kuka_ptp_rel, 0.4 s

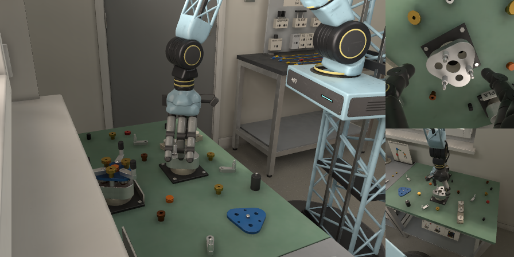R joints 2 35 11 122 -15 25 -52, 596 72 97, 0 0 -100, 29 96 0, 120, tips 0 -75 176, 30 125 157, 0 68 178, -30 125 157. Torso joints 479. Base. Camera 792 1020 562, -21 -89 -40, -98 22 2

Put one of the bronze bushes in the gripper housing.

PTP_REL {A1 0.79, A2 -3.30, A3 1.51, A4 -0.27, A5 1.22, A6 3.47, A7 -0.57}
GRIP(90.7)
SET_thumb({thumb_x 0.0, thumb_y 9.0, thumb_z -0.7})
SET_middle({middle_x 0.0, middle_y -14.9, middle_z -0.1})
